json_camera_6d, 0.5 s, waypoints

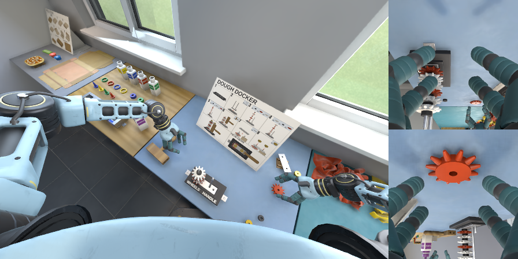R 396 267 619, -56 35 75, -23 80 -55, 58, tips 18 -37 131, 19 37 131, -19 37 131, -19 -37 131. L -76 78 653, 35 70 62, 56 -69 46, 35, tips 18 25 132, 19 -26 131, -19 -26 131, -19 26 131. Base. Camera 704, 0 -56 -83
{"right": {"position": [0.396, 0.267, 0.619], "rotation": [0.796, 0.483, 0.365, -0.234, 0.802, -0.550], "gripper": 0.058, "thumb": [0.018, -0.037, 0.131], "index": [0.019, 0.037, 0.131], "middle": [-0.019, 0.037, 0.131], "ring": [-0.019, -0.037, 0.131]}, "left": {"position": [-0.076, 0.078, 0.653], "rotation": [-0.751, -0.182, 0.634, 0.558, -0.688, 0.463], "gripper": 0.035, "thumb": [0.018, 0.025, 0.132], "index": [0.019, -0.026, 0.131], "middle": [-0.019, -0.026, 0.131], "ring": [-0.019, 0.026, 0.131]}, "base": [0.000, 0.000, 0.000]}

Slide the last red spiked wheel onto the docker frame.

{"right": {"position": [0.388, 0.276, 0.635], "rotation": [0.795, 0.487, 0.362, -0.240, 0.800, -0.550], "gripper": 0.038, "thumb": [0.018, -0.025, 0.131], "index": [0.019, 0.025, 0.131], "middle": [-0.019, 0.025, 0.131], "ring": [-0.019, -0.025, 0.131]}, "left": {"position": [-0.076, 0.078, 0.653], "rotation": [-0.758, -0.172, 0.630, 0.549, -0.689, 0.472], "gripper": 0.036, "thumb": [0.018, 0.025, 0.132], "index": [0.019, -0.027, 0.131], "middle": [-0.019, -0.025, 0.131], "ring": [-0.019, 0.025, 0.131]}, "base": [0.000, 0.000, 0.000]}
